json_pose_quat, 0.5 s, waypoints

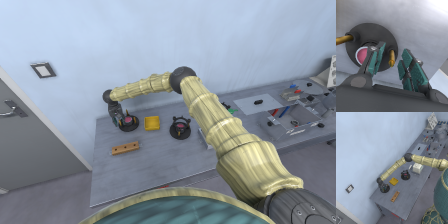R 864 74 72, 0 0 -100, 4 100 0, 42. Base. Head -20 46. Camera 127 -27 846, 66 -23 -71, -34 -94 0
{"arm": {"position": [0.864, 0.074, 0.072], "rotation": [0.002, 0.022, 1.000, -0.002], "gripper": 0.042}, "base": [0.000, 0.000, 0.000], "head": [-0.342, 0.795]}

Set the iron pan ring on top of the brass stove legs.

{"arm": {"position": [0.864, 0.072, 0.120], "rotation": [0.002, 0.021, 1.000, -0.002]}}
